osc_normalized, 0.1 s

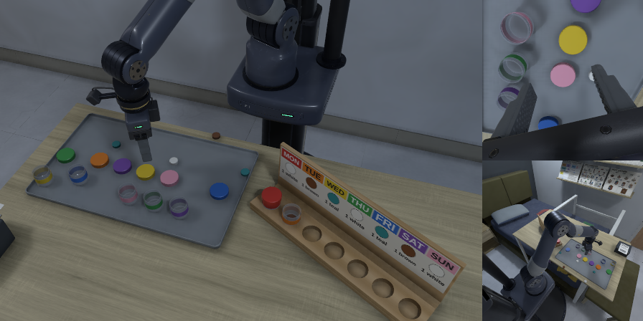R 503 -162 123, 1 1 -100, -85 -53 -1, 64. Base. Camera 1118 302 871, -63 -24 -74, -34 94 -1

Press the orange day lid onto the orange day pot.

[-0.005, -0.145, -0.021, -0.003, -0.004, 0.001, -0.16, 0.000, 0.000, 0.000]
